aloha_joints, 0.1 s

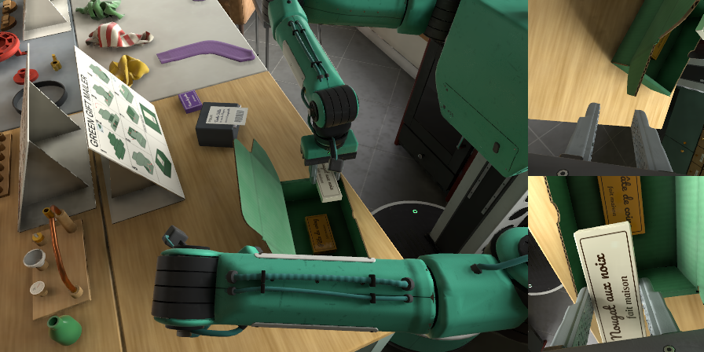R joints 94 27 -96 114 93 -86 7, 478 -47 131, -2 -1 -100, 98 -18 -1, 44. L joints 98 19 -97 41 123 -110 -51, 718 194 236, -43 -25 -87, -87 -15 48, 32. Torso joints 589. Base. Camera 774 434 798, -19 -61 -77, -94 33 -3
[1.712, 0.339, -1.699, 0.721, 2.150, -1.922, -0.887, 0.29, 1.646, 0.465, -1.673, 1.987, 1.615, -1.493, 0.123, 0.40, 0.589, 0.000, 0.000, 0.000]

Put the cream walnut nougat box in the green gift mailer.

[1.717, 0.337, -1.698, 0.719, 2.151, -1.926, -0.885, 0.29, 1.631, 0.318, -1.690, 1.835, 1.606, -1.465, 0.141, 0.35, 0.586, 0.000, 0.000, 0.000]
